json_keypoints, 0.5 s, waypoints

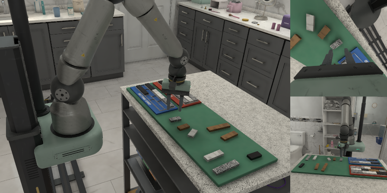R 452 -68 72, 0 0 -100, -80 60 0, 38. Base. Camera -64 -863 643, 38 79 -49, 91 -42 2
{"arm": {"points": [452.1, -68.5, 191.6, 475.5, -85.4, 71.6, 429.1, -50.7, 71.7]}, "base": [0.0, 0.0, 0.000]}

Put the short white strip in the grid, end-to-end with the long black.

{"arm": {"points": [461.9, -173.6, 179.1, 480.3, -196.3, 59.1, 444.0, -151.1, 59.0]}, "base": [0.0, 0.5, 0.000]}
